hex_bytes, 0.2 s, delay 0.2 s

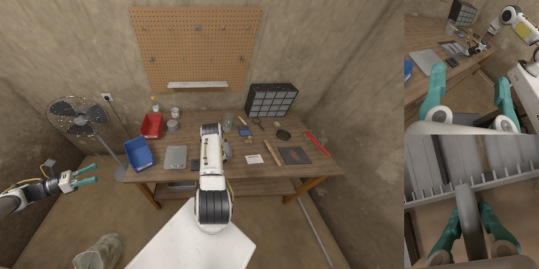R 113 882 563, -2 87 50, 100 0 4, 17. L -432 494 258, 81 20 54, 58 -23 -78, 72. Camera 913, 0 73 69, 100 0 0

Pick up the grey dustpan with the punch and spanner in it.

8427FE79B8048007F5FFF800800800800800800000
